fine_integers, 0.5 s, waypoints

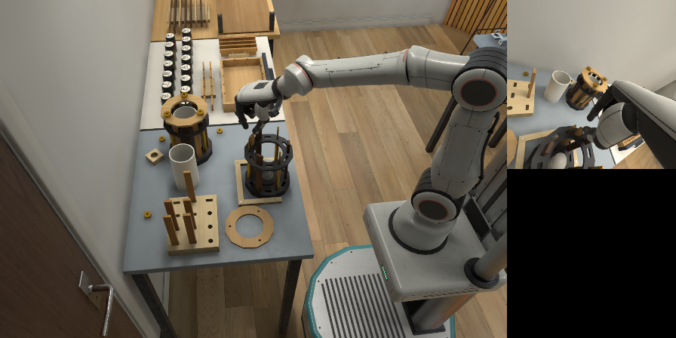R 521 -349 1071, 5 -4 -100, 76 -64 7, 4, tips 22 48 176, 23 85 178, 9 62 105, -14 57 93, -31 56 84. Base. Camera 618 544 1950, -8 -63 -77, -99 12 0
52053,-34934,107149,27921,13025,381,420,2189,4817,17611,2250,8521,17801,870,6213,10480,-1371,5719,9323,-3052,5571,8368,0,0,0

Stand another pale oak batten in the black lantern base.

64584,-19120,107185,30452,5500,189,470,2188,4796,17614,2211,8481,17793,858,6217,10503,-1372,5720,9306,-3018,5580,8383,1,-4,0
